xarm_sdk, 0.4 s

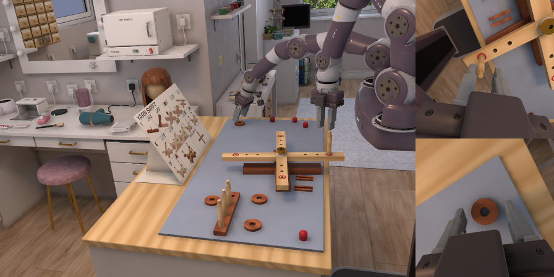R 639 -441 51, 35 -14 -93, -35 -94 1, 66. L 246 10 196, 0 0 -100, 84 -54 0, 29. Base. Camera 269 1273 703, 28 -88 -40, -96 -27 -8
right.set_servo_cartesian([638.6, -441.3, 50.6, 179.5, -21.8, -20.0])
right.set_gripper_position(594)
left.set_servo_cartesian([245.9, 9.6, 196.2, 179.8, 0.2, 57.2])
left.set_gripper_position(260)
base.move(0.0, 0.0, 0.0)

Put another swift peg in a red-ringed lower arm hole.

right.set_servo_cartesian([638.8, -441.0, 50.6, 179.5, -21.8, -20.0])
left.set_servo_cartesian([312.2, 72.7, 197.4, 180.1, 0.1, 44.3])
base.move(0.1, 0.1, 0.0)
